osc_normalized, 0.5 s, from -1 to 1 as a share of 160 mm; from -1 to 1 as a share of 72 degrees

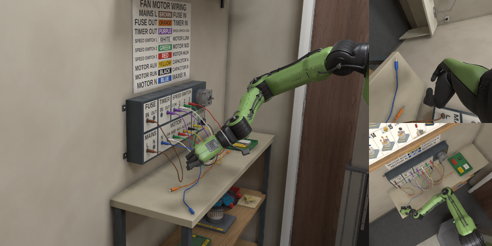R 385 -564 147, -6 -70 -71, 100 -8 0, 11, tips 17 28 106, 18 65 108, 6 43 74, -10 40 66. Base. Camera 1468 115 647, -81 -53 -25, -56 83 2

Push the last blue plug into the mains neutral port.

[0.000, -0.009, -0.009, 0.000, 0.000, 0.000, 0.78, 0.000, 0.000, 0.000, 0.000, 0.000, 0.000, 0.000, 0.000, 0.000, 0.000, 0.000, 0.000, -0.004, 0.000, 0.075]
